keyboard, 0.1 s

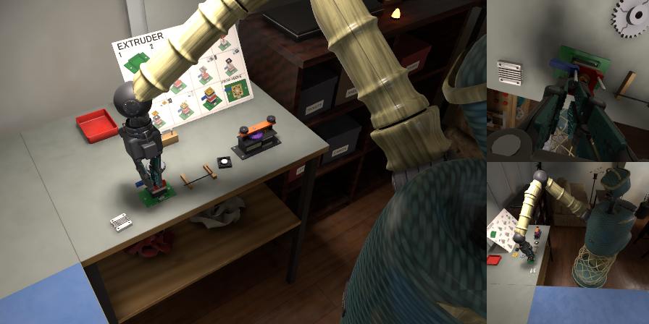R -218 812 792, 9 99 -14, 83 1 56, 12. Base. Camera 895, 2 68 73, 100 -2 0

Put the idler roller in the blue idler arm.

> x12
